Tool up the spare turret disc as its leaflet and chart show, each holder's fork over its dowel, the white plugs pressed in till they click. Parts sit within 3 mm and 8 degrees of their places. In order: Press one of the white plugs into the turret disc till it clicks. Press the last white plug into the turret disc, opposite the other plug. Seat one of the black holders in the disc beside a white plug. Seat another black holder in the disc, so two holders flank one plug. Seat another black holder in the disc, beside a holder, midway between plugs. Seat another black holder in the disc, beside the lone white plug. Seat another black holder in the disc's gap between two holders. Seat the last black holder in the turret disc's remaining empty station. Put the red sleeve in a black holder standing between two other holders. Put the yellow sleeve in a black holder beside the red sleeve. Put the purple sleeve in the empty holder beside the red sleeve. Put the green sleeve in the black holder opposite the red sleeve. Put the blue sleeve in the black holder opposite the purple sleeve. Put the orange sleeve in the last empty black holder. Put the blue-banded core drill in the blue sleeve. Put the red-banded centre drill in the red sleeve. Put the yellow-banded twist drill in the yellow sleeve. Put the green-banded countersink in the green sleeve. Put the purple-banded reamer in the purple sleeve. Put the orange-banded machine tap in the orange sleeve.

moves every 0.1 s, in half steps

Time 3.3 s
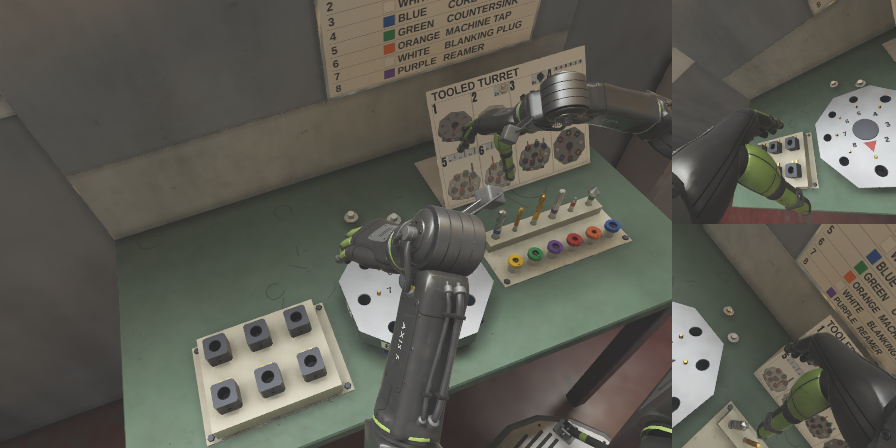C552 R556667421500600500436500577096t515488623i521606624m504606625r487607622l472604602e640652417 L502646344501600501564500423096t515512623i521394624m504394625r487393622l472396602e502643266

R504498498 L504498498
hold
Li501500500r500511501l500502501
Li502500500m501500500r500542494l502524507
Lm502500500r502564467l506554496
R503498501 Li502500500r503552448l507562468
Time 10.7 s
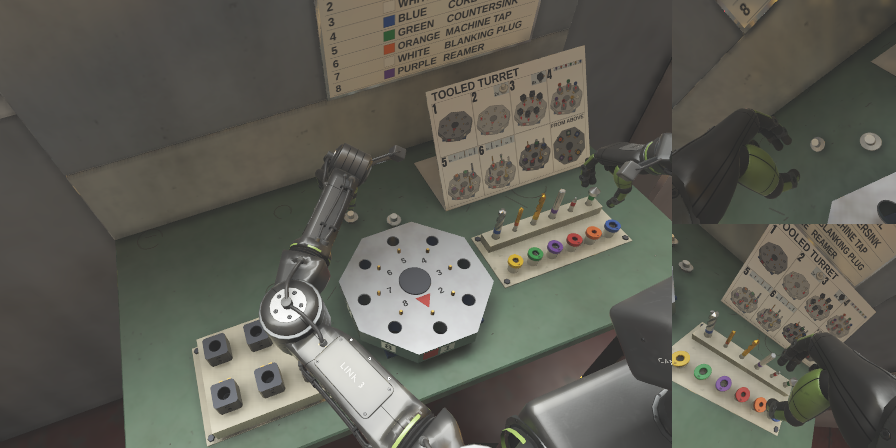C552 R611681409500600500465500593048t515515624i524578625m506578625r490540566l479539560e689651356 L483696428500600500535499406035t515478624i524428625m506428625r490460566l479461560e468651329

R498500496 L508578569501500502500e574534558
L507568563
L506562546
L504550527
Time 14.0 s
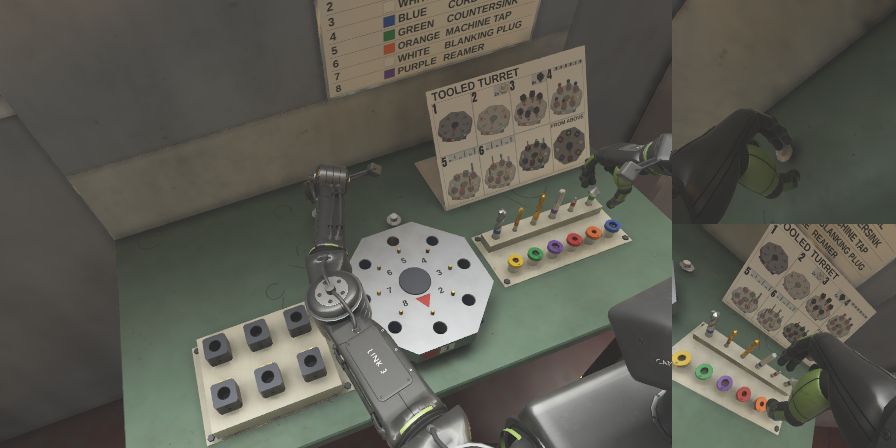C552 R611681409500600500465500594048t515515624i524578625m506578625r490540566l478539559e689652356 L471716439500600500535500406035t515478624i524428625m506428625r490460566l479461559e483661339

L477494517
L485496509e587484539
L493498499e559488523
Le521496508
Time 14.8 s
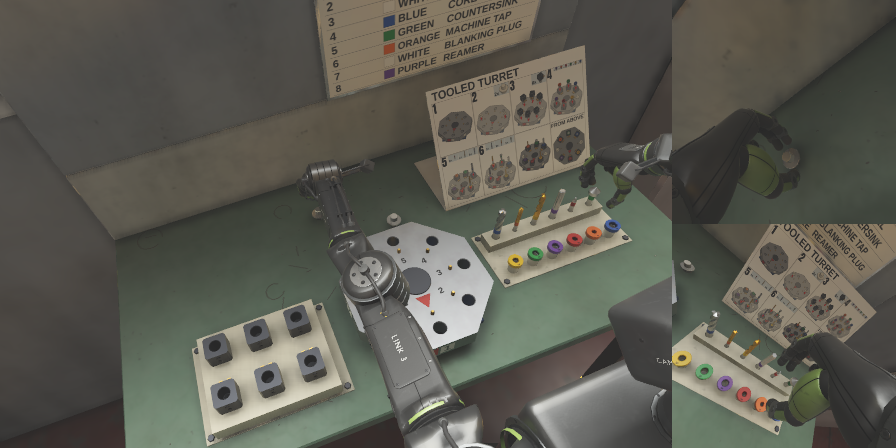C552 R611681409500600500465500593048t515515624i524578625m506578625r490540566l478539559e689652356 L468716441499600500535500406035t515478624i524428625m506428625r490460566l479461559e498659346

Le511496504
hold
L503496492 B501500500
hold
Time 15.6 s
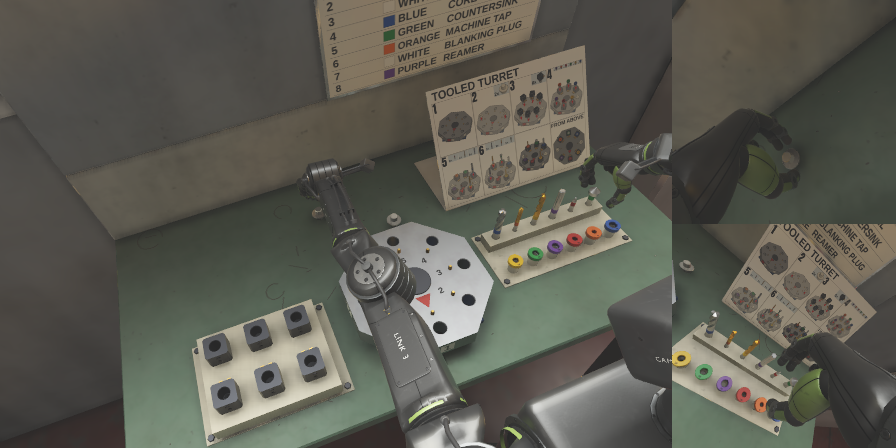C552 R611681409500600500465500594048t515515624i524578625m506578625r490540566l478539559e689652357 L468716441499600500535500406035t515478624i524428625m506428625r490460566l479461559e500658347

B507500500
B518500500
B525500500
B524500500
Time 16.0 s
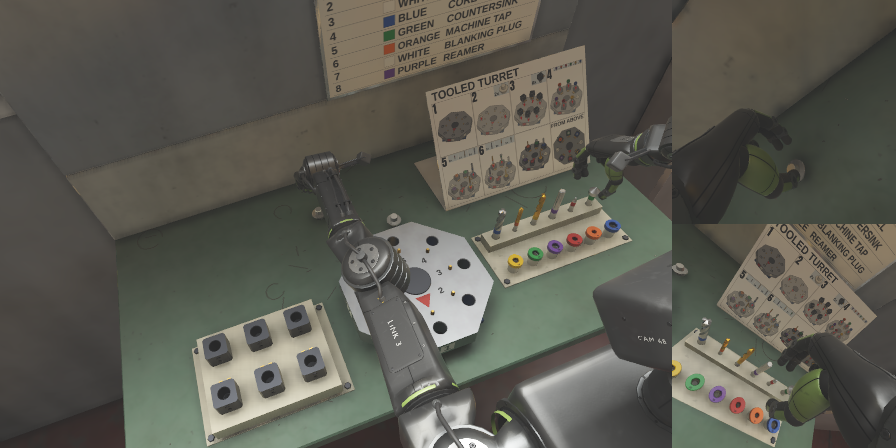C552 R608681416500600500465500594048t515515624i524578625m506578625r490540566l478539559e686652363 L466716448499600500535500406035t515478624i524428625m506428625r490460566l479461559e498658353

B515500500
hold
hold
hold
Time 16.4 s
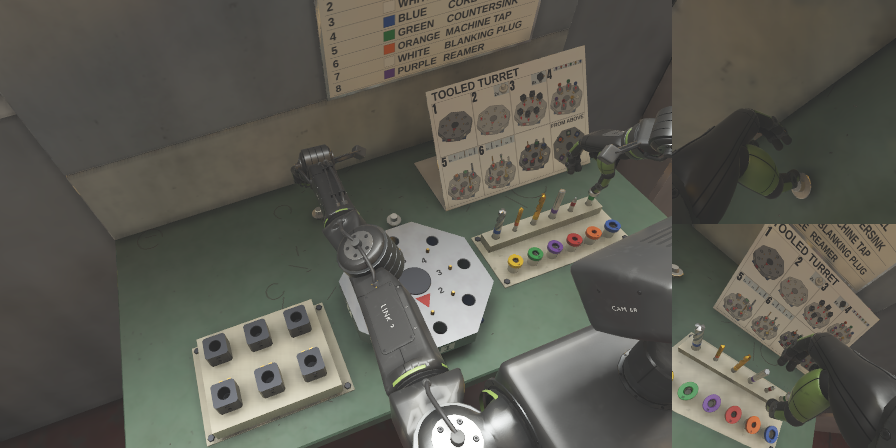C552 R608681418499600500465500594048t515515624i524578625m506578625r490540566l478539559e686652366 L464715451499600500535500406035t515478624i524428625m506428625r490460566l479461559e497657357

hold
hold
hold
hold
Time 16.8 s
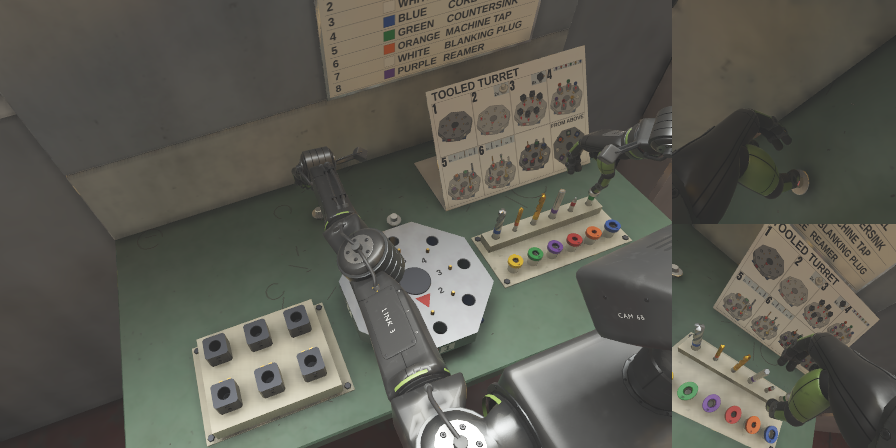C552 R607681419500600500465500594048t515515624i524578625m506578625r490540566l478539559e685652367 L465716451499600499535500406035t515478624i524428625m506428625r490460566l479461559e496658356

hold
hold
L498490490502500499500e453520480
L496494482e406536460
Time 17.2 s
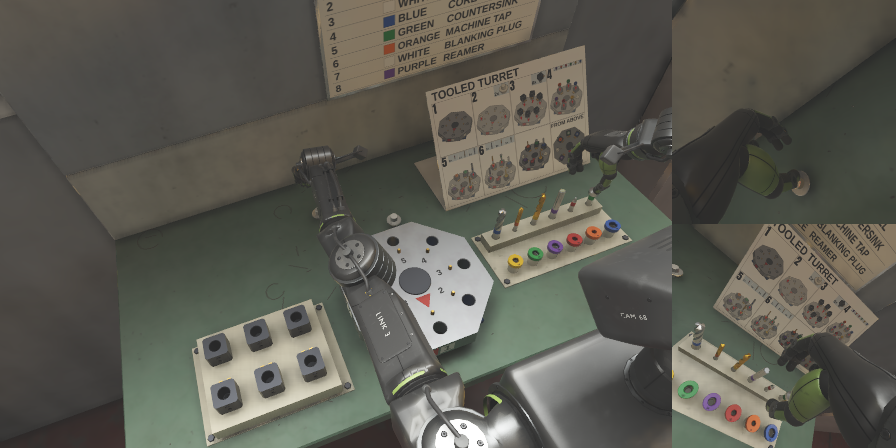C552 R608681419499600500465500594048t515515624i524578625m506578625r490540566l478539559e685652366 L465715451499600500535500406035t515478624i524428625m506428625r490460566l479461559e492659355

L494506463e397540449
L496514453e420536451
L496518464
L502526481
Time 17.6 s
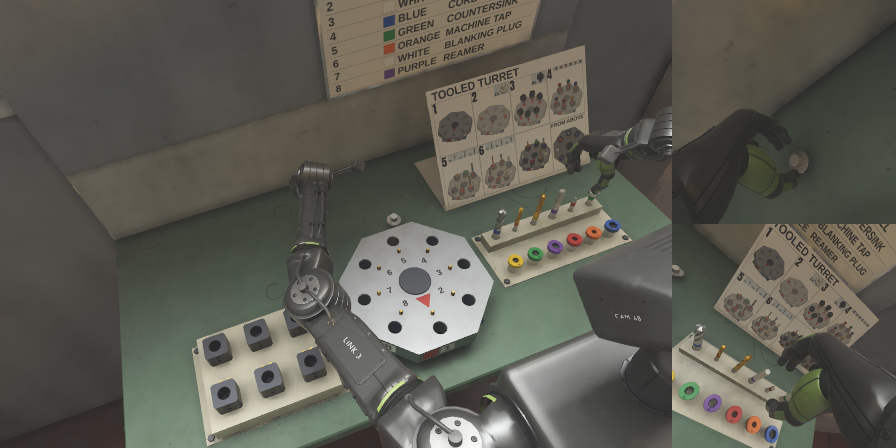C552 R607681418500600500465500594048t515515624i524578625m506578625r490540566l478539559e685652366 L463719444500600500535500406035t515478624i524428625m506428625r490460566l479461559e474667344

L504526494
L501520497
L499510498
R496498497
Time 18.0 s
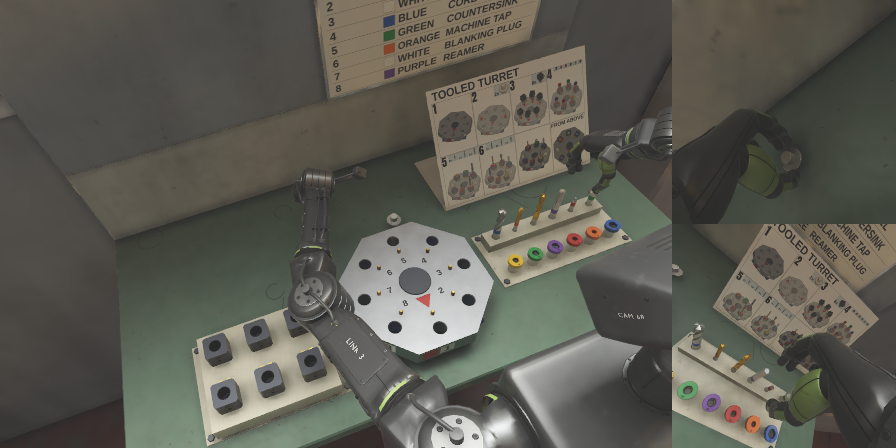C552 R607681419500600500465500594048t515515624i524578625m506578625r490540566l478539559e685652366 L464723444500600500535500406035t515478624i524428625m506428625r490460566l479461559e475669344

hold
hold
L500498496t500499500
L498498496t500496500i500503500m500504500
L496500497
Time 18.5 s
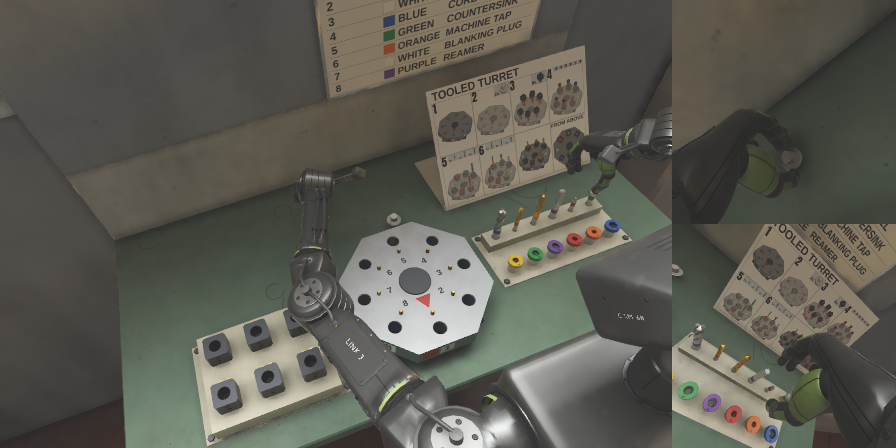C552 R607681419500600500465500594048t515515624i524578625m506578625r490540566l478539559e685652366 L463723444500600500535500406032t515476624i524429625m506429625r490460566l479461559e475669344

Lt500496500i500503500m500504500
L498498496t500497500i500503500m500504500
Lt500497500i500503500
Li500503500
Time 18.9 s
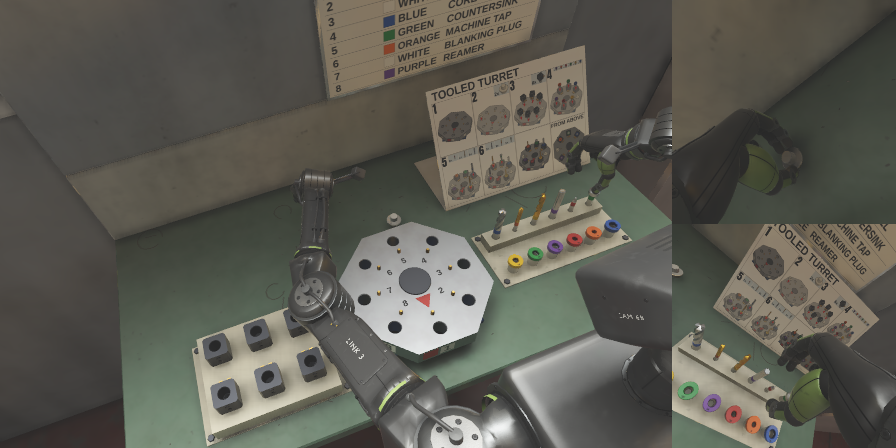C552 R607681419500600500465500594048t515515624i524578625m506578625r490540566l478539559e685652366 L463723444500600500535500406024t515472624i524433625m506434625r490460566l479461559e475669344

Lt500493499i499503500m500503499r500500499l500500499
Lt500497500i500503500m500504500r500500499l499500500
Lt500497501i500503501r499500500
Lt500499501i500503501m500503501r500500501l500500501
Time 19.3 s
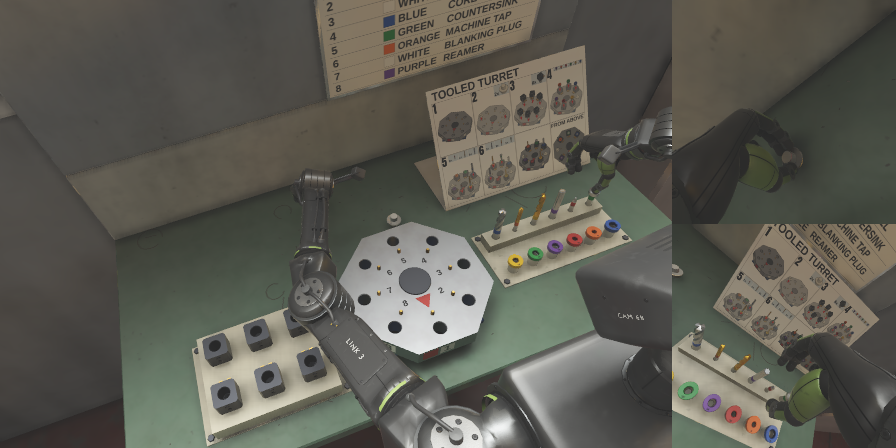C552 R607681419500600500465500594048t515515624i524578625m506578625r490540566l478539559e685652366 L463723444500600500535500406017t515469624i524436626m506438625r490460566l478461559e475669344

Lt500497500i500504500m500504500
Lt500495500i500506500m500504501l501500500
Lt500495500i500506500m500505500
Lt499500500i500506500m500499500
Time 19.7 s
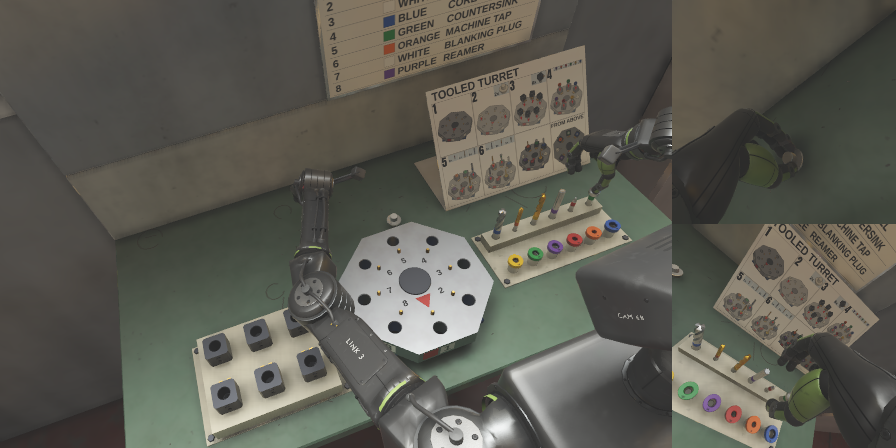C552 R607681419500600500465500594048t515515624i524578625m506578625r490540566l478539559e685652366 L463723444500600500535500406011t515467625i524441626m506440626r490460566l479461560e475669344

Lt500492497i499504498m500504497r500500499l500500499
Lt501485494i499505497m500507496r500500497l500500497
Lt502482494i499505497m500508497l501500497
L498496496t502487496i499505498m500506498r500500497
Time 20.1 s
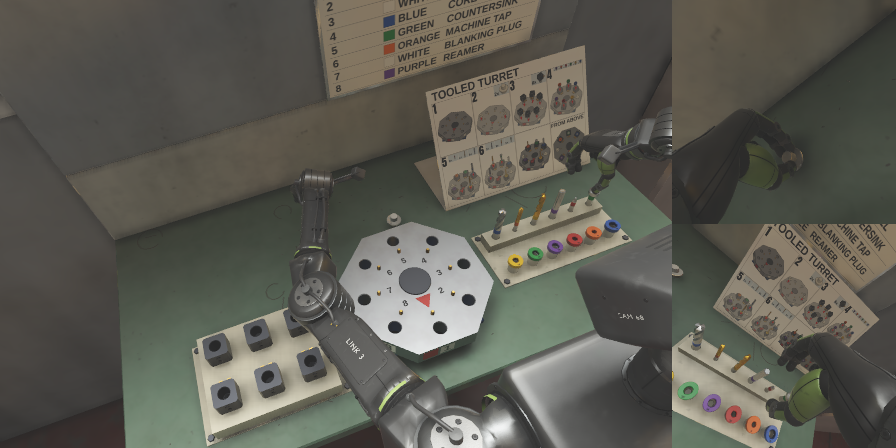C552 R607681419500600500465500594048t515515624i524578625m506578625r490540566l478539559e685652366 L463723444500600500535500406009t515465624i524441625m506440625r490460564l479461557e475669344

L500486496r500500497l501499497
L499472494m499507497r500500497
L504452485i499506498r500500497
L511440471502502499500t501487496r500500497l500500498
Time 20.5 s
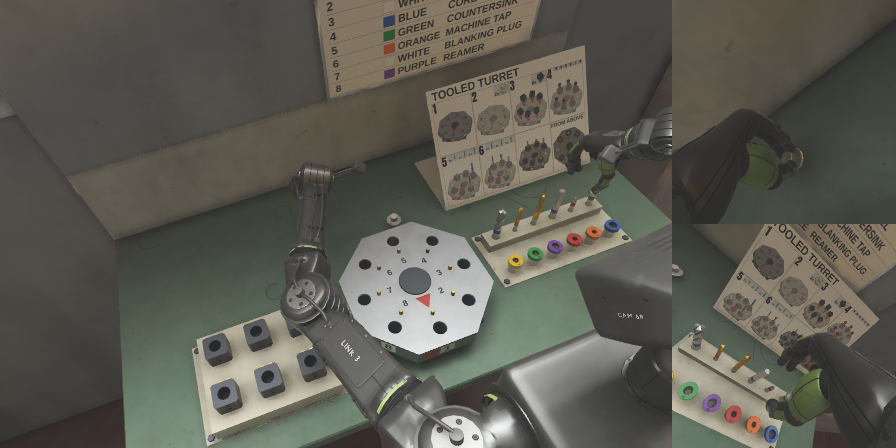C552 R607681419500600500465500594048t515515624i524578625m506578625r490540566l478539559e685652366 L464716442500600500535500406009t515465624i524441625m506441625r490460560l479460554e472668343

L519440447500506500500t501486496i499507498m500507497l500500498
L526450424499508498500t502484495i498508498m500508497r500499497l500500498e435490442
L534462407499510498500t502484494i498508497m500509496l500499498e435494431
L539472398499512498500e441502426
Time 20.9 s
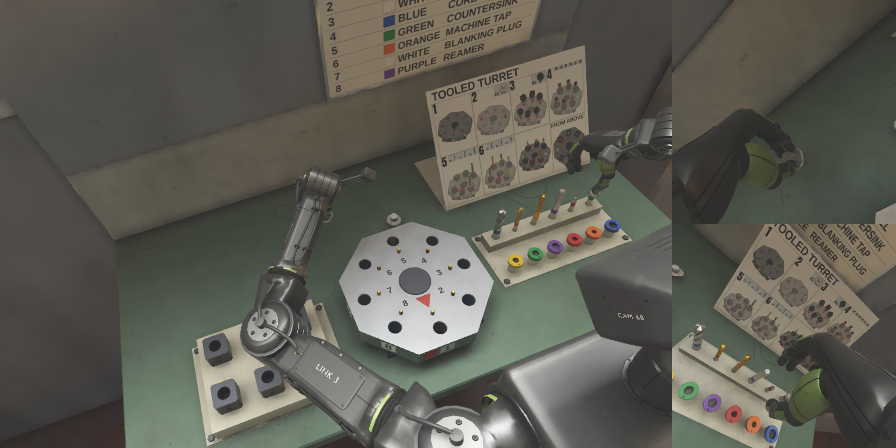C552 R607681419500600500465500594048t515515624i524578625m506578625r490540566l478539559e685652366 L471706425500600501529501404009t516465624i524441625m506441625r491459557l479459552e458666330

L540480395497514499500t501484494r499499499e449500429
L540482395497512499500l500499499
L541484395497512499500
L541484395497512499500r500499499
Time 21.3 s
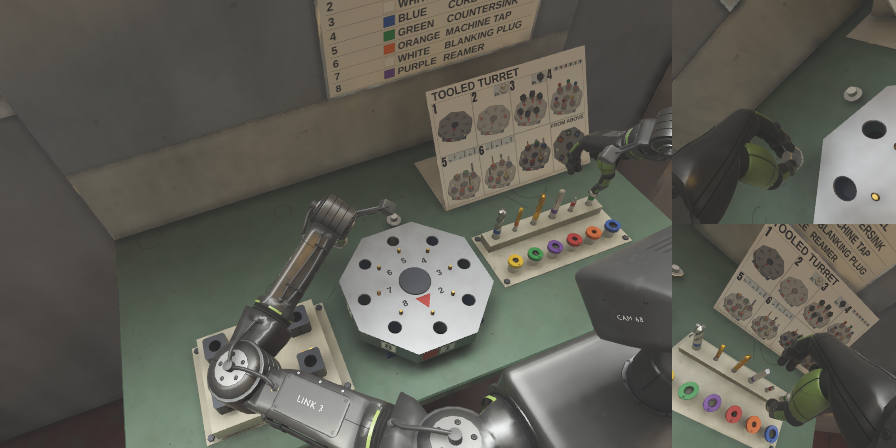C552 R607681419500600500465500594048t515515624i524578625m506578625r490540566l478539559e685652366 L480702403499600501520501402009t516465624i524441625m506441625r490458557l478458551e448666314

L540482395499512498500
L540484395499512498500
L539486400497512499500e479484441
L536488408497510499500
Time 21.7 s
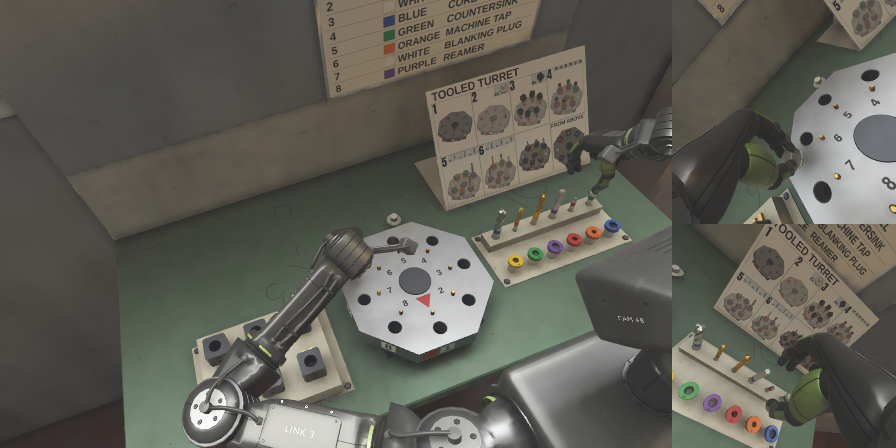C552 R607681419500600500465500594048t515515624i524578625m506578625r490540566l478539559e685652366 L488699381499600501511501401009t516465624i524441625m506441625r490458556l478458551e443664299

L531502428497506499500
L521516450
L510520473
L502518490
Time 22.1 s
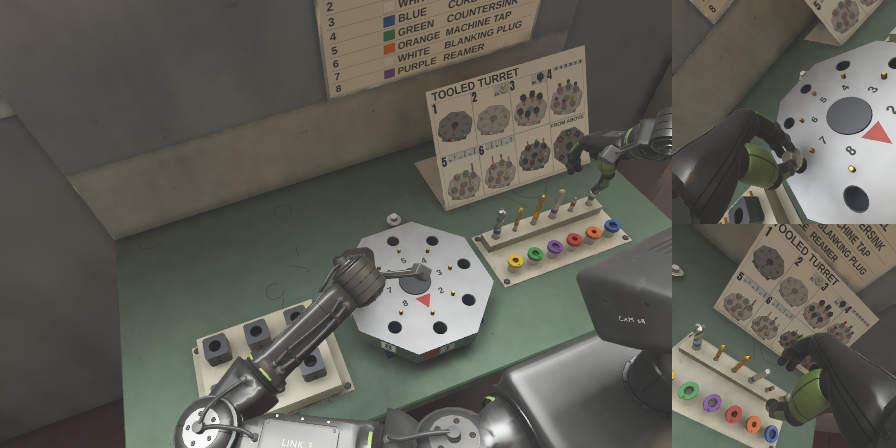C552 R607681419500600500465500594048t515515624i524578625m506578625r490540566l478539559e685652367 L492702372500600500510500400009t516465624i524441625m506441625r490458556l478458551e441664293

hold
hold
L501498497
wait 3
L500500500t500484494r500499500
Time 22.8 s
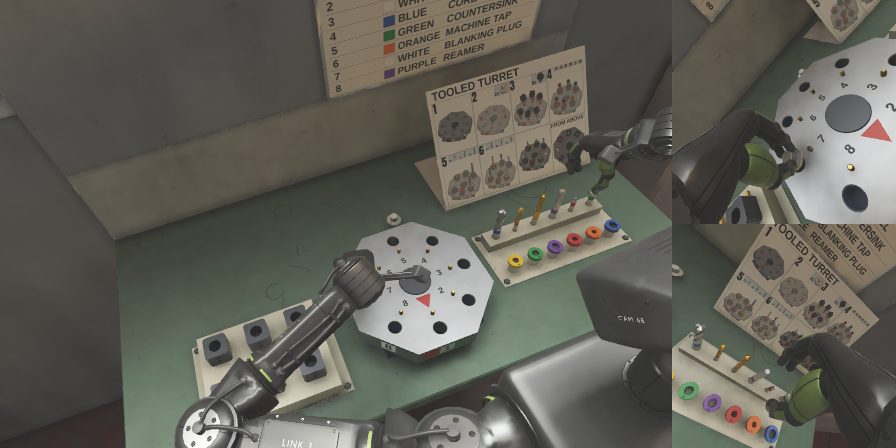C552 R607681419500600500465500594048t515515624i524578625m506578625r490540566l478539559e685652367 L492703372500600500510500400009t516465624i524441625m506441625r490458556l478458551e441664292

L501500502
hold
hold
hold
L496502495
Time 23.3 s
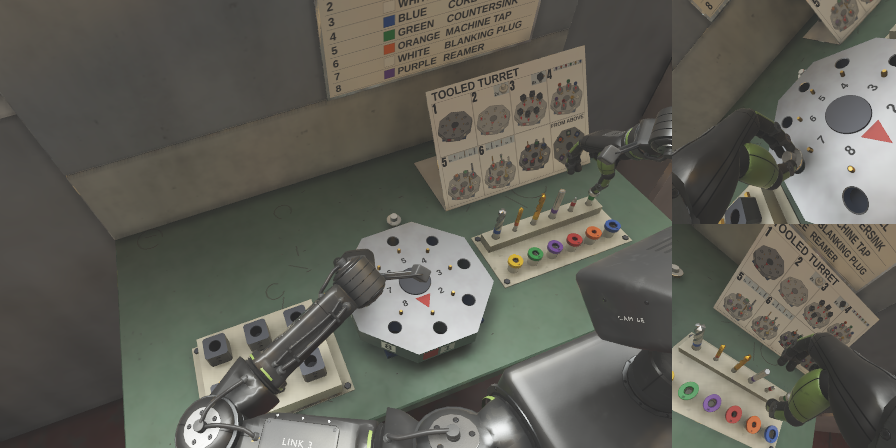C552 R607681419500600500465500594048t515515624i524578625m506578625r490540566l478539559e685652367 L492704373500600500510500400009t516465624i524441625m506441625r490457556l478458551e441664293

L492506493
L493512494
L498518496
L501518497
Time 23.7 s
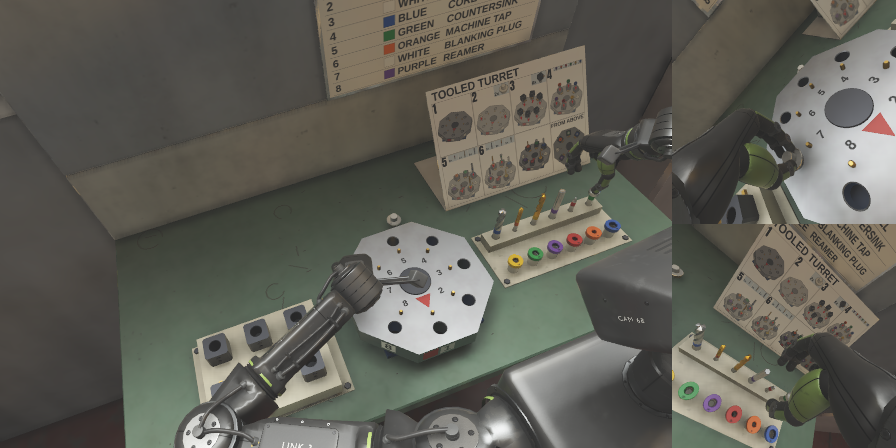C552 R607681419500600500465500594048t515515624i524578625m506578625r490540566l478539559e685652367 L491707372500600500510500400009t516465624i524441625m506441625r490457556l478458551e441665291

L501514497
L499510498
L499506498
L501506497
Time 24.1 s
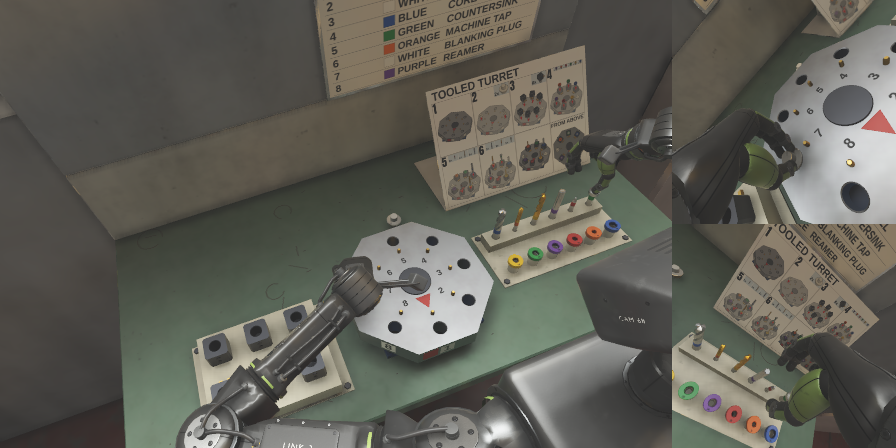C552 R607681419500600500465500594048t515515624i524578625m506578625r490540566l478539559e685652367 L491709372500600500510500400009t516465624i524442625m506441625r490457556l478458551e441666291

L501512497
L501516497
L501518497
L501518497t500483495m500507498
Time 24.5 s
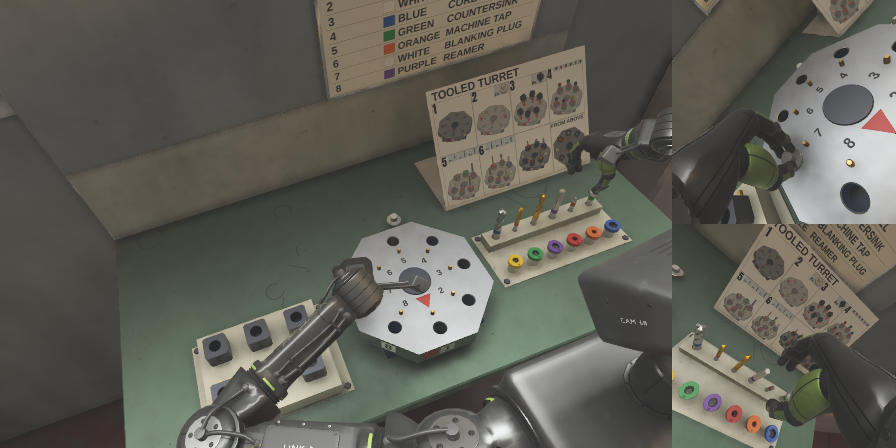C552 R607681418500600500465500594048t515515624i524578625m506578625r490540566l478539559e685652367 L491709372499600501510501400009t515466624i524443625m506442624r490457556l478458551e442667291

hold
L501512497t501483495
L501502497
L501496497
L501490497
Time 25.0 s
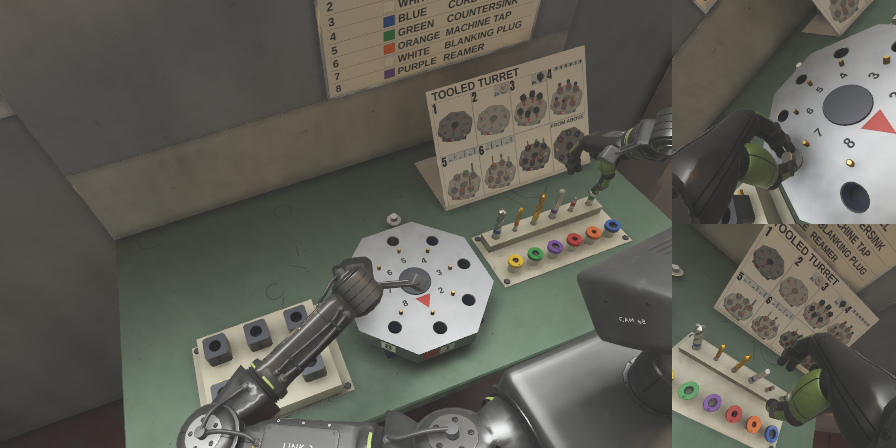C552 R607681419500600500465500594048t515515624i524578625m506578625r490540566l478539559e685652367 L491709372500600500510500400009t515466624i524442625m506441625r490457556l478458551e442666291

L501488497
L501490497m500509496
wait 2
Lt500487496i499506498m499507497
L501490497t500496499i500502499m500502499
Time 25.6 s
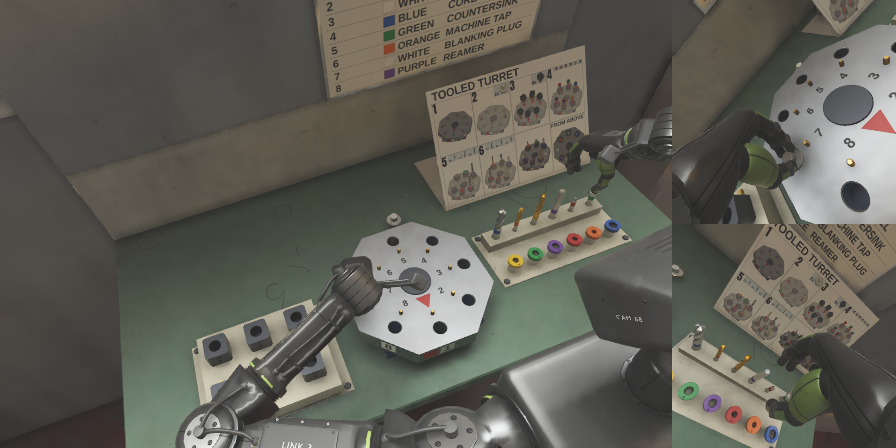C552 R607681419500600500465500594048t515515624i524578625m506578625r490540566l478539559e685652366 L491709372500600500510500400009t516466624i524442625m506441625r490457556l478458551e441666291

Lt500501500i500499500m500499500
Lt500503500i500497500m500497500
Lt500505500i500495500m500495500
L499498498t500513499i500488500m500487499r500502503l500502504
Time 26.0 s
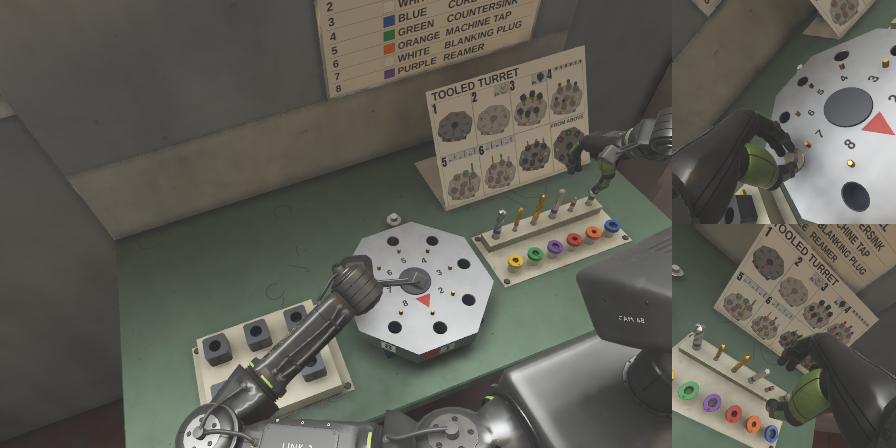C552 R607681419500600500465500594048t515515624i524578625m506578625r490540566l478539559e685652366 L491707372500600500510500400015t516468625i524439625m506438626r490457556l478458551e441666291

L499490498t500511500m500490500r500502506l500501503
L500478500r500501504l501502506
L504466503t499502500i500497500r500500502l500501503
L505462511r500500502l500500502
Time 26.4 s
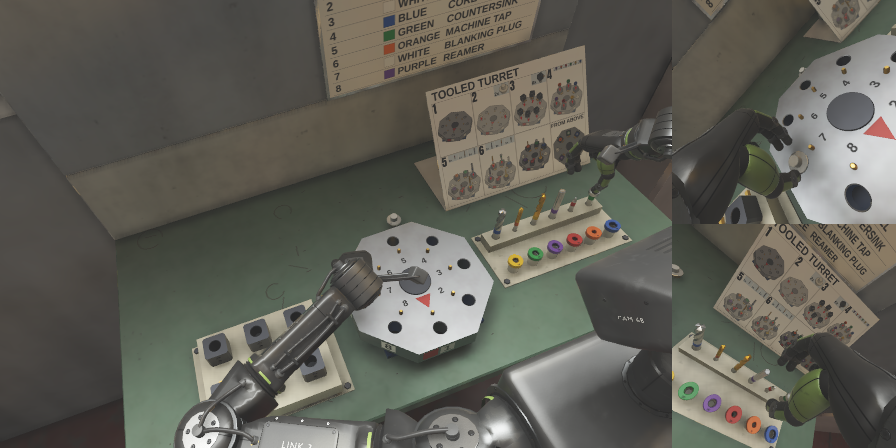C552 R607681419500600500465500594048t515515624i524578625m506578625r490540566l478539559e685652367 L491703372500600500510500400035t516479624i524429625m506428626r490459561l479460556e441664292

L511472533l500500502
L517486556r500500502e514502564
L525500577r500500502e525508581
L529510590r500500502l500500502e532510587
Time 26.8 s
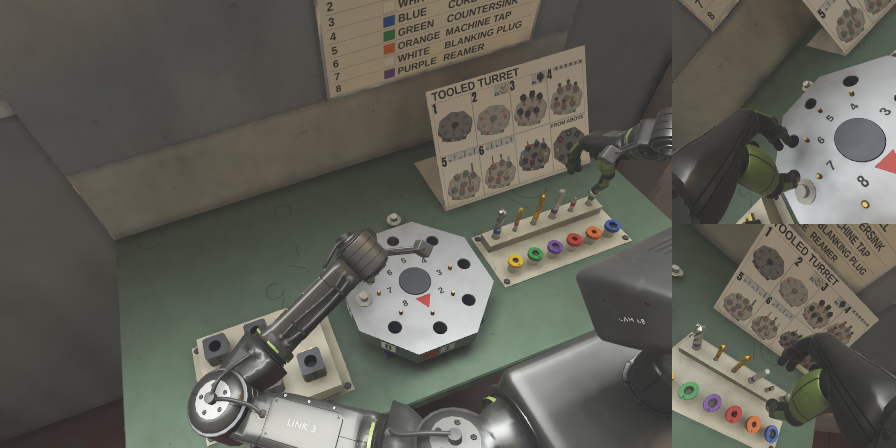C552 R607681419500600500465500594048t515515624i524578625m506578625r490540566l478539559e685652367 L495700384500600500510500400035t515479624i524428625m506428626r490459563l478461558e445665305

L531512596r500500502e541516589
L532512598l501500501e546514584
L531512596r500501501
L530512597r500501501
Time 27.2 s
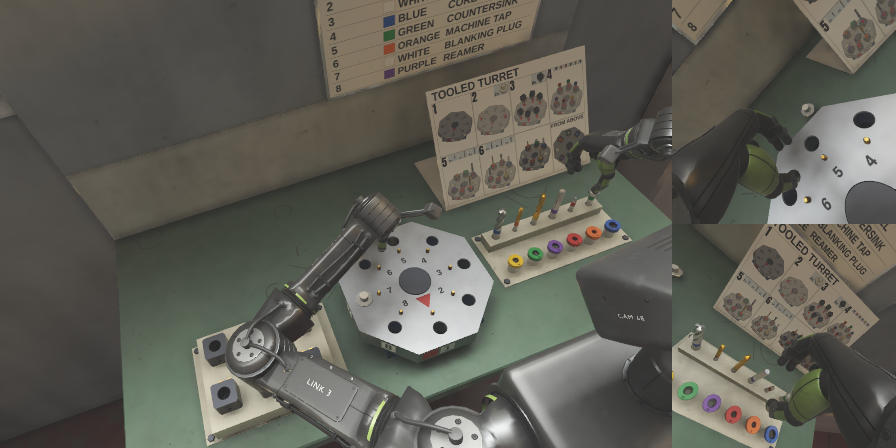C552 R607681419500600500465500594048t515515624i524578625m506578625r490540566l478539559e685652366 L502703406500600499510499400035t515479624i524428625m506428626r490459565l479461559e455667324

L532512598
L531514596
L527522591
L525530581
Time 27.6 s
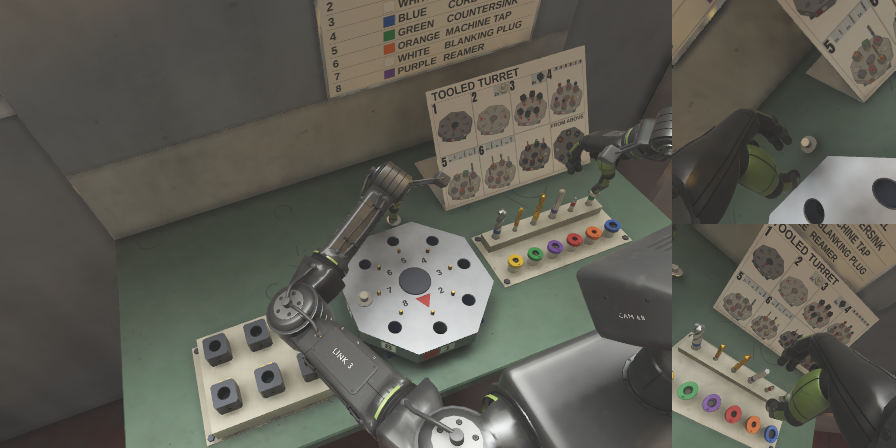C552 R607681419500600500465500594048t515515624i524578625m506578625r490540566l478539559e685652366 L508707428500600499510499400035t515479624i524428625m506428626r490460566l479461559e469668340

L517536556
L508538532
L501532511
L498520501e505506502
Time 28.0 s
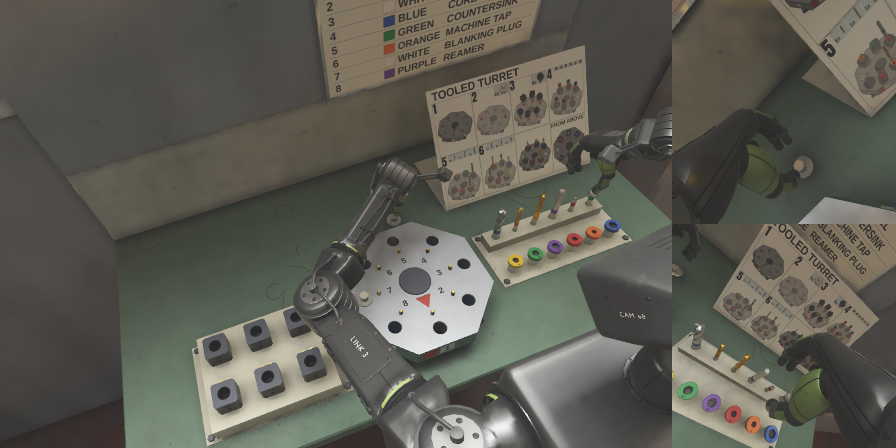C552 R607681419500600500465500594048t515515624i524578625m506578625r490540566l478539559e685652366 L511715437500600499510499400035t515479624i524428625m506428626r490460566l479461559e477671345

L496508497
L498500496502500499500
hold
L499498498
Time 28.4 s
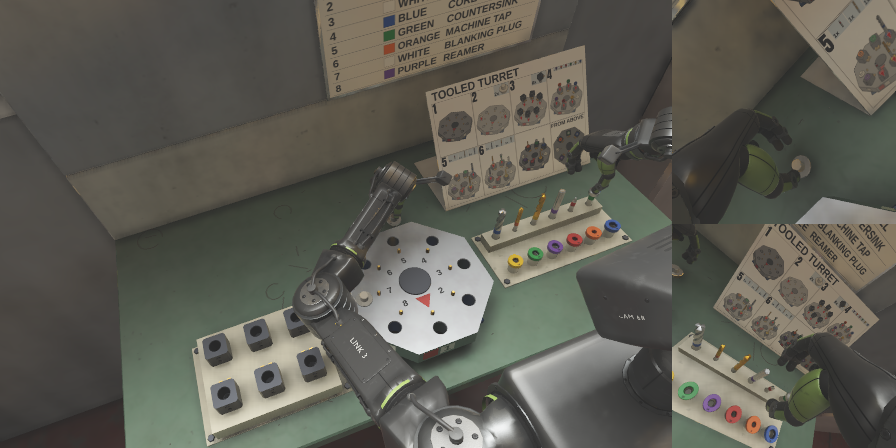C552 R607681419500600500465500594048t515515624i524578625m506578625r490540566l478539559e685652366 L511716437500600500509500400035t515479624i524428625m506428626r490460566l479461559e476671345

hold
L497504495
L497512493
L496518491
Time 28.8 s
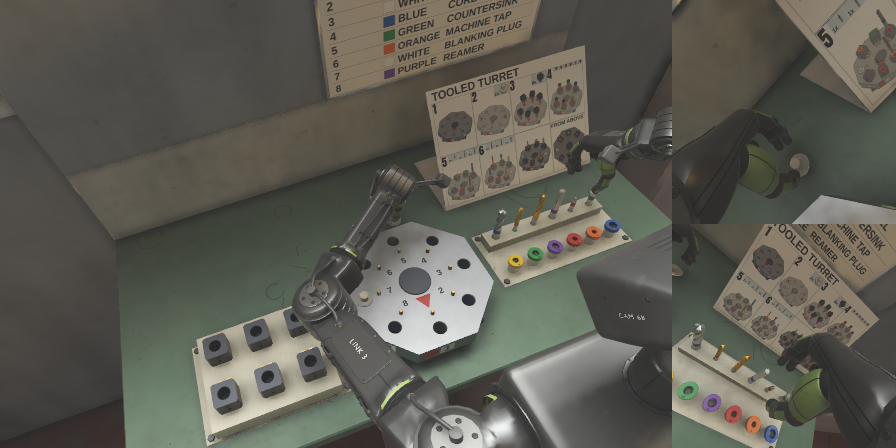C552 R607681419500600500465500594048t515515624i524578625m506578625r490540566l478539559e685652366 L511718436500600500509500400035t515479624i524428625m506428626r490460566l479461559e476672344

L497522493
L497522495
L498518496
L501510497
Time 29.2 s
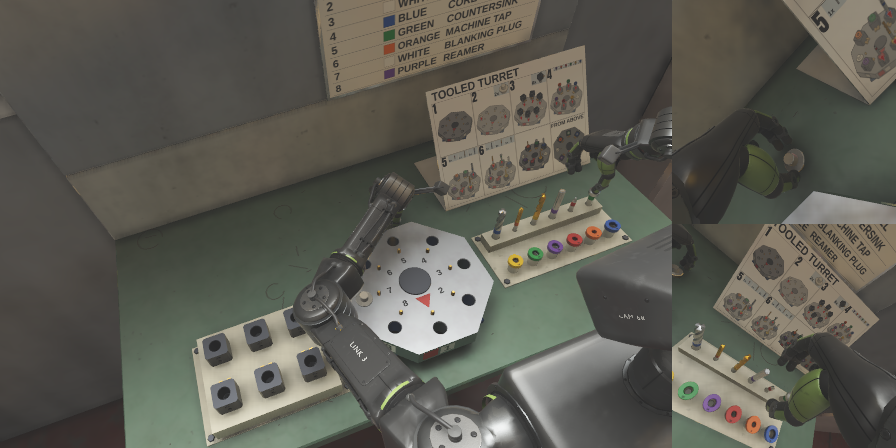C552 R607681419500600500465500594048t515515624i524578625m506578625r490540566l478539559e685652366 L510723436500600500509500400035t515479624i524428625m506428626r490460566l479461559e476675343

L500506496
L498502496
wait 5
L498496496
hold
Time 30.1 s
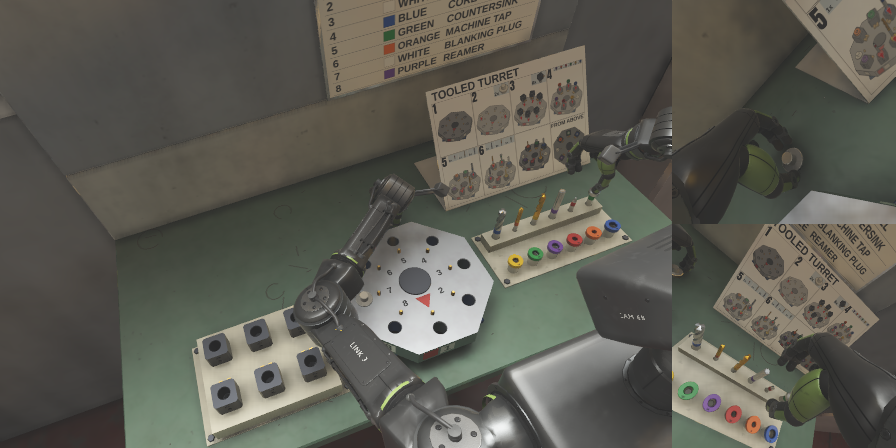C552 R607681419500600500465500594048t515515624i524578625m506578625r490540566l478539559e685652366 L510724436500600500509500400035t515479624i524428625m506428626r490460566l479461559e476675343

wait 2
Lt500495500i499504500m500506499
hold
Li500504500m500505500
Lt500496500i500504500m500504500
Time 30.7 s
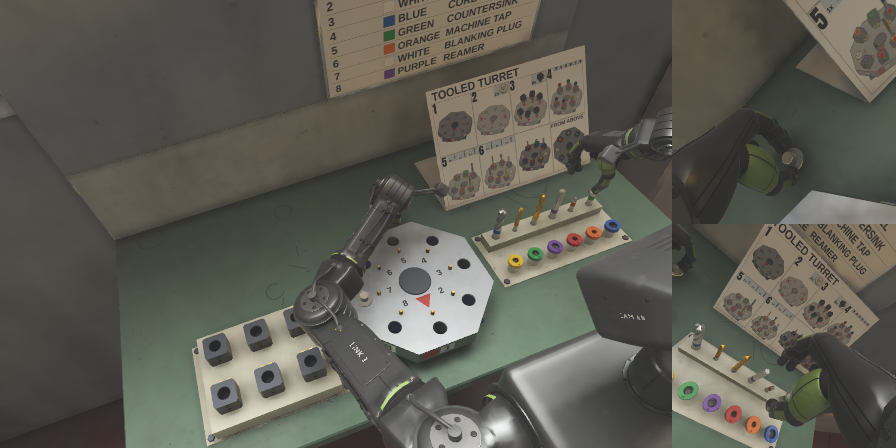C552 R607681419500600500465500594048t515515624i524578625m506578625r490540566l478539559e685652366 L510724436500600500509500400026t515474624i523432625m506433625r490460566l479461559e476675343

Lt500497500i500504500m500504500
Lt500496500i500504500m500505500
Lt500496500i500504500m500505500
Lt500496500i500504500m500505500
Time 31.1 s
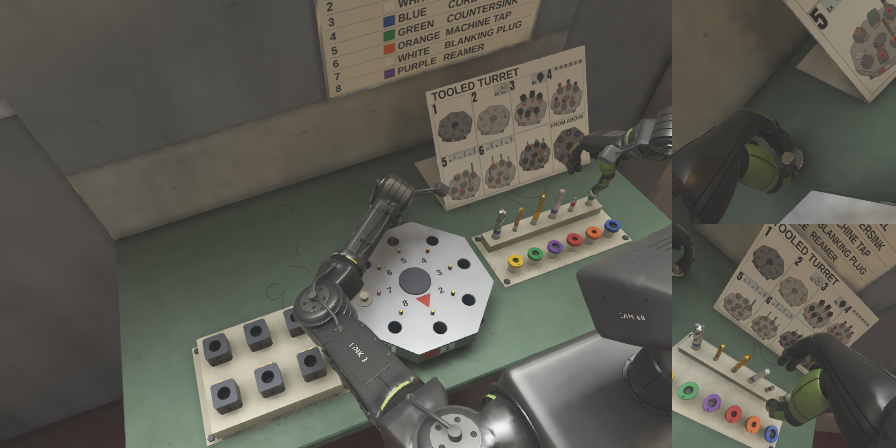C552 R607681419500600500465500594048t515515624i524578625m506578625r490540566l478539559e685652366 L510724436500600500509500400017t515470624i524436625m506439625r490460566l479461559e476675343

Lt500496500i500504500m500505500
Lt500496500i500504500m500505500
Lt500501500i500504500m500499500
Li500504500m500499499
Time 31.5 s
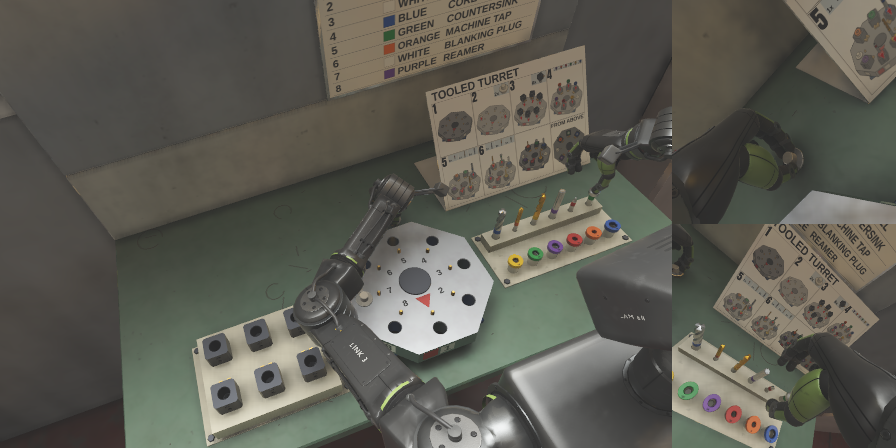C552 R607681419500600500465500594048t515515624i524578625m506578625r490540566l478539559e685652366 L510724436500600500509500400012t515469625i524441625m506442626r490460566l479461559e476675343

Lt500496499i500501500m500503499
Lt501488497i499502499m500507498r500500498l500500499
Lt501487497i499502499r500500497l500500497
Lt501487496i499504498m500506497
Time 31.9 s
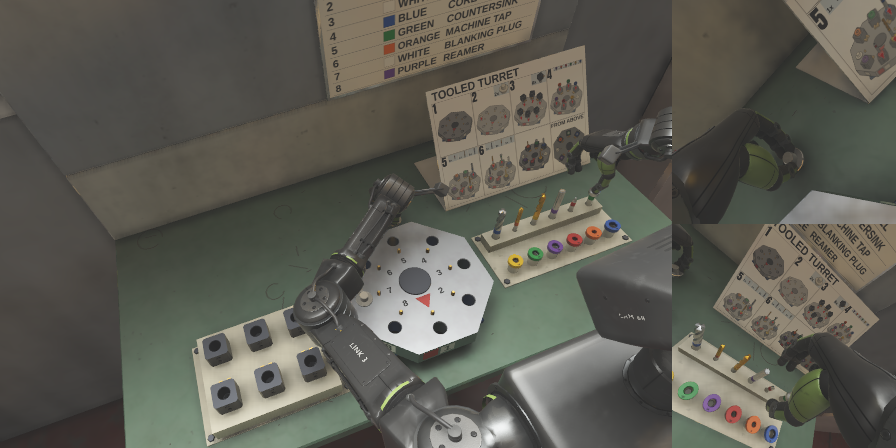C552 R607681419500600500465500594048t515515624i524578625m506578625r490540566l478539559e685652366 L510724436500600500509500400010t515467624i524441625m506442626r490460564l479460558e476675343

L498492496t501487496i499505498m499507497r500500497
L498480496r500500497l501499498
L502462495l501499498
L506442489i499506498r500500497l500499498
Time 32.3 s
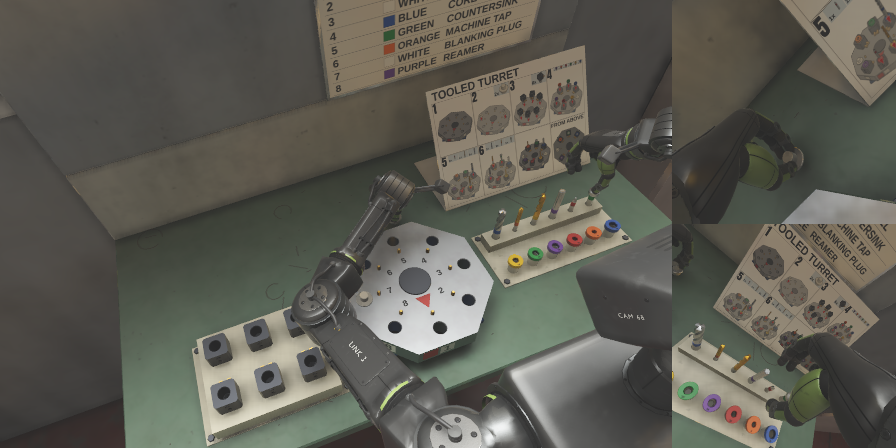C552 R607681419500600500465500594048t515515624i524578625m506578625r490540566l478539559e685652366 L511720435500600500509500400010t516467624i524441625m506443625r490460561l479460555e476674343

L512430479e487468501
L523432465r500499497l500500498e484466499
L534440451
L546448437t500488496l500499498
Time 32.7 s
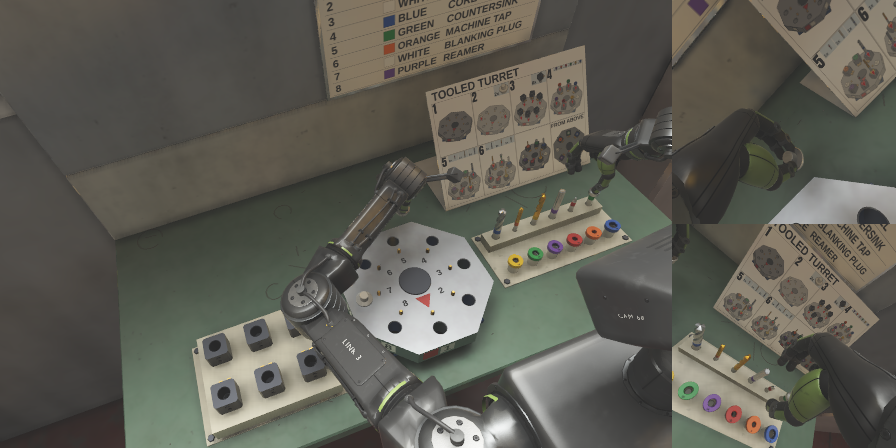C552 R607681419500600500465500594048t515515624i524578625m506578625r490540566l478539559e685652366 L516706429500600501509501400009t516467624i524441625m506443625r491459558l479459553e472667342

L554456426t500486496i499507498m500508497r499499498l500499498
L559464417t500484495i499508497m500508496
L561472414m500509496r499499499
L565478412i498508497r500498499e508494507
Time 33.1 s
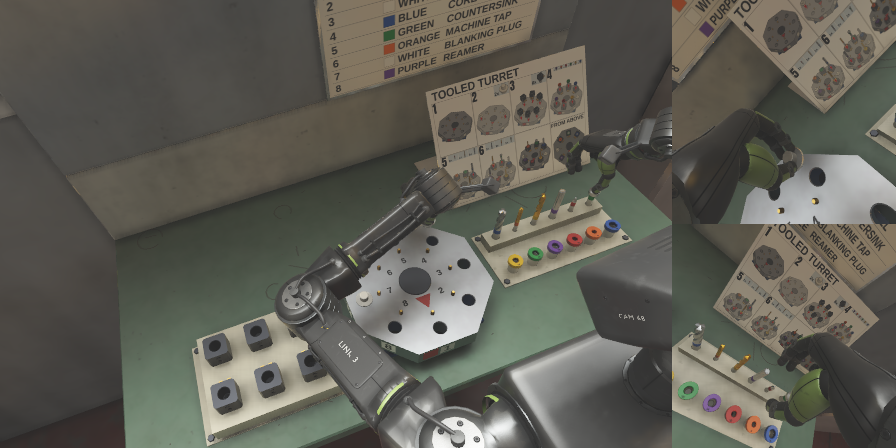C552 R607681419500600500465500594048t515515624i524578625m506578625r490540566l478539559e685652366 L529698412500600501510501400009t515466624i524442625m506443625r490458556l478458551e470666342

L566488414
L561498418
L552514432
L535528453
